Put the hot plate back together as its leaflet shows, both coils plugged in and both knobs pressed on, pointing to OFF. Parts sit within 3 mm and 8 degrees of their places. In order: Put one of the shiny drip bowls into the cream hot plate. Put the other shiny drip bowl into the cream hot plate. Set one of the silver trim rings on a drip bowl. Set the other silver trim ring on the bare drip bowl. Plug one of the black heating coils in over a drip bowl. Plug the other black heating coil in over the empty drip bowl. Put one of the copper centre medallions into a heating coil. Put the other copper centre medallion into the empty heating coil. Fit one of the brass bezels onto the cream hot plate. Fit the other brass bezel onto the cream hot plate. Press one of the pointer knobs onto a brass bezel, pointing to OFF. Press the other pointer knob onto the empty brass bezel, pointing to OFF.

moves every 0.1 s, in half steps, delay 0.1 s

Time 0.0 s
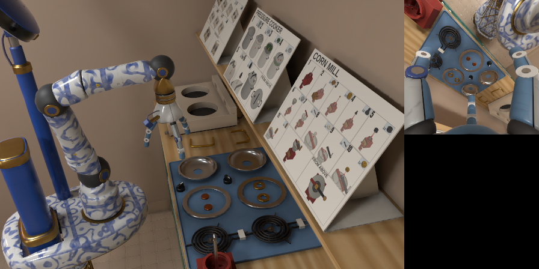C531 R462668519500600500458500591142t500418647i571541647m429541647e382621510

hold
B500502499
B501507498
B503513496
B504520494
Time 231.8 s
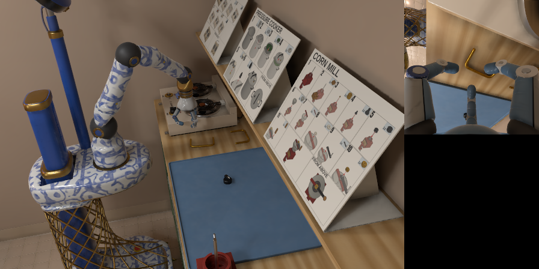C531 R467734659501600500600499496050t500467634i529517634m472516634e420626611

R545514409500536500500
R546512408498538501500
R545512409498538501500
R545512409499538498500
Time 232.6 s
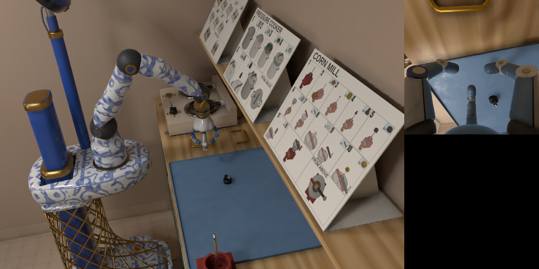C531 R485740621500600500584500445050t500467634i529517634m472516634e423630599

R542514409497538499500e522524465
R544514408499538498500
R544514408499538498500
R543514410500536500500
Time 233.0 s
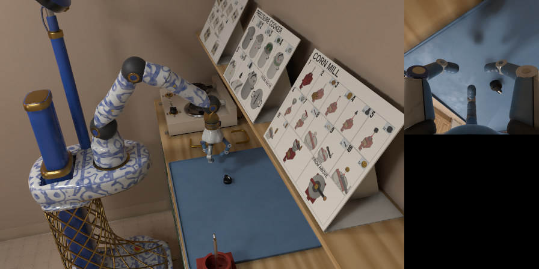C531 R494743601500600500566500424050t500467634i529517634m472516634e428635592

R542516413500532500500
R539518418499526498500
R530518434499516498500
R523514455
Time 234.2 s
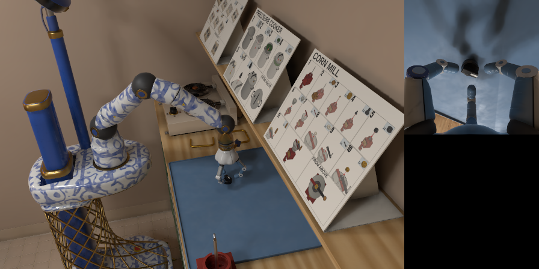C531 R505752577500600500544500410050t500467634i529517634m472516634e437646582

R500520500e508508497
Re502502499
hold
R500500500t500503499i497498499m502499499
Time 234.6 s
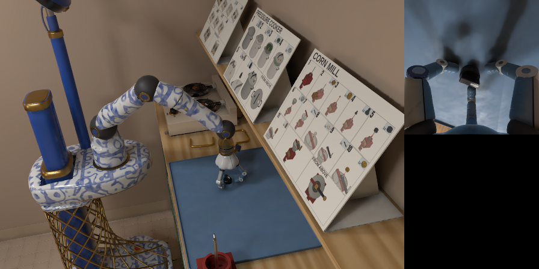C531 R505757577500600500544500410050t500467634i529517634m472516634e439648581

Rt500506499i495497499m504498499
Rt500505499
Ri496498499m504498499
Ri495497500m505497500
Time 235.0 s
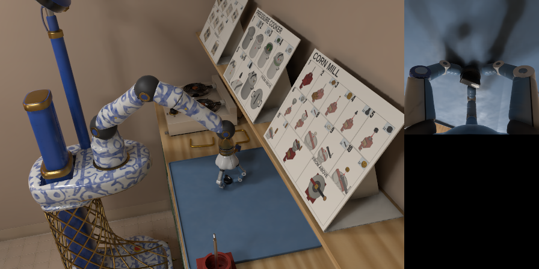C531 R505757577500600500544500410041t500472633i525514633m475514633e439648581

Rt500503500
Rt500506500i496497500m504498500
Ri495497500m505497500
Rt500499500i499500500m501500500
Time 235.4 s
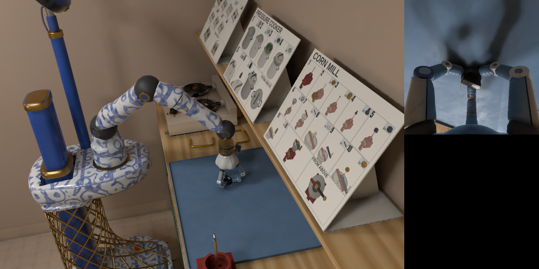C531 R505757577500600500544500410032t500475633i520512633m479512633e439648581

Rt500510493i484491489m515491489
Rt500521484i472484473m528484473
Rt500528477i467481461m533481461
Rt500527479m533481463
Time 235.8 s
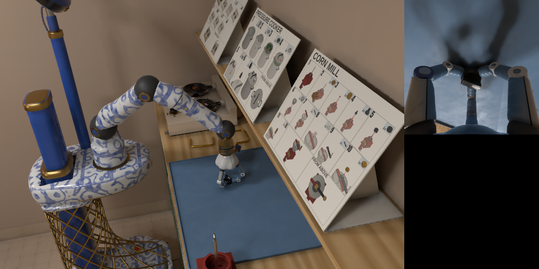C531 R505757577500600500544500410029t500477632i519511632m481512632e439648581

Rm533480463
hold
Rt500527478
hold
R500498500
R500492500
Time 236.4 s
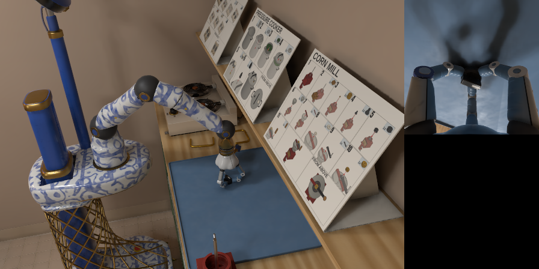C531 R505757577500600500544500410029t500477632i520510632m482512632e439648581

R499484503
R495478513
R489474530
R478470553498496501500
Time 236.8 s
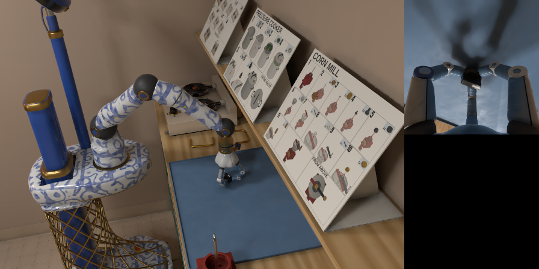C531 R505754579500600500544500410029t500477632i520510632m482512632e437645583

R470466576498490501500
R464468592500484500500
R462470601500480500500e471464536
R462474601501478502500
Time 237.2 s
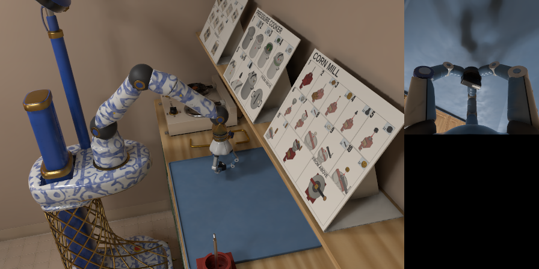C531 R499748593500600499550499413029t500477632i520510632m482512632e433639590

R460476602501478502500
R460478602501478502500
R460478605501478502500i465482461m532479463
R460482602501478502500
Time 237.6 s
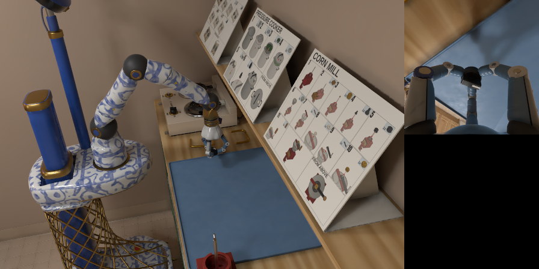C531 R491743617500600499564499424029t500477632i520510632m481512632e427632600

R460486605501478502500
R462488604500478500500e493492532
R462486604500476500500
R462486604501476502500
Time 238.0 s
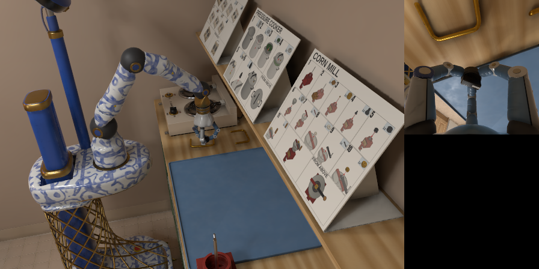C531 R484740636500600499574499433029t500477632i519511632m481512632e425630606

R462486604501478502500
R463486602503478501500
R462482604503478501500
R462482604500478500500
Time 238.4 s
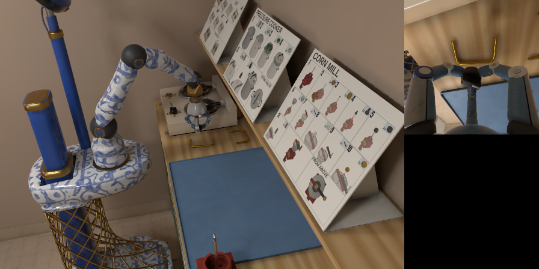C531 R475737660500600500586500448029t500477632i519511632m481512632e425629616

R463482605500478500500e511510538
R463482605501476502500e516514538
R463484602501478502500e516516542
R462486604500478500500e515518550
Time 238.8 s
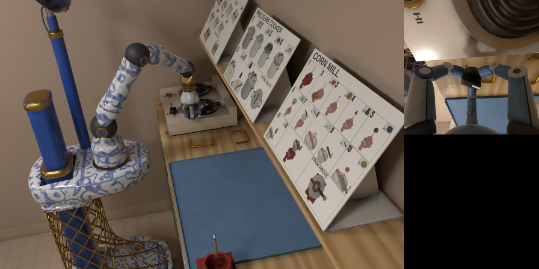C531 R468733680500600499592500461029t500477632i519511632m481512632e427631623

R462488604502478499500e514522553
R462490604503476501500
R462492604503478501500
R460496605500478500500
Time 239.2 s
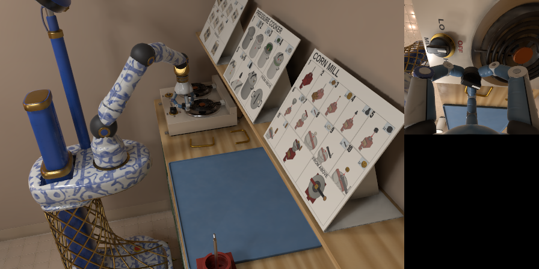C531 R460731701500600499597500477029t500477632i519511632m481512632e430636634

R457500604500478500500
R458502601502478499500
R457504600502478499500e501548572
R455508601502476499500
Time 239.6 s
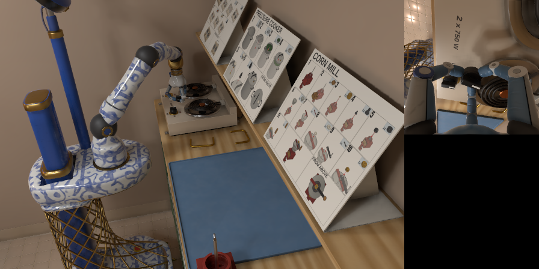C531 R452730723500600499600500492029t500477632i519511632m481512632e431644649

R455510601503478501500
R455510598503482501500
R460508590502488499500
R468506570502494499500
